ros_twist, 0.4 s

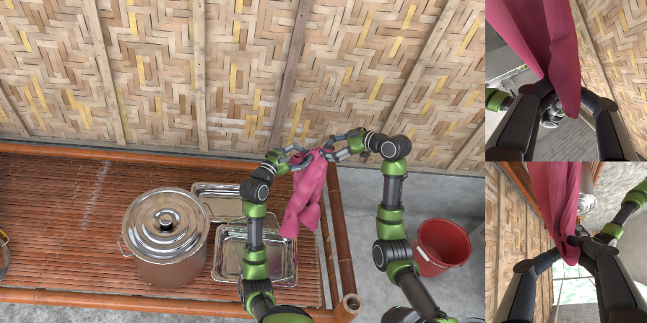R 724 66 669, -3 82 -57, -100 -3 0, 0, tips 0 -5 142, 12 8 145, -12 6 144. L 726 120 640, 46 -87 -18, 79 31 53, 0, tips 0 10 146, 12 -6 148, -12 -6 147. Camera -176 384 1783, 60 -3 -80, 4 -100 7

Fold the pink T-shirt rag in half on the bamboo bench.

right_twist: {linear: {x: 0.000, y: 0.000, z: 0.000}, angular: {x: 0.00, y: 0.00, z: 0.00}}
right_gripper: {position: 0.000}
right_thumb: {thumb_x: 0.000, thumb_y: 0.000, thumb_z: 0.000}
right_index: {index_x: 0.000, index_y: 0.000, index_z: 0.000}
right_middle: {middle_x: 0.000, middle_y: 0.000, middle_z: 0.000}
left_twist: {linear: {x: 0.000, y: 0.000, z: 0.000}, angular: {x: 0.00, y: 0.00, z: 0.00}}
left_gripper: {position: 0.000}
left_thumb: {thumb_x: 0.000, thumb_y: 0.000, thumb_z: 0.000}
left_index: {index_x: 0.000, index_y: 0.000, index_z: 0.000}
left_middle: {middle_x: 0.000, middle_y: 0.000, middle_z: 0.000}
